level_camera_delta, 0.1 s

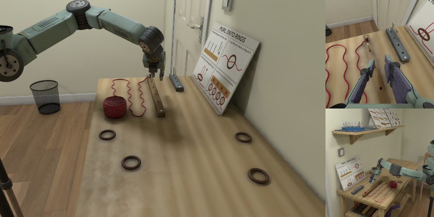R -11 369 971, 9 75 65, 99 0 -14, 26. Base. Camera 462, 2 49 87, 100 -4 0

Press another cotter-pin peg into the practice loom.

R535500538500495500500 B500500500
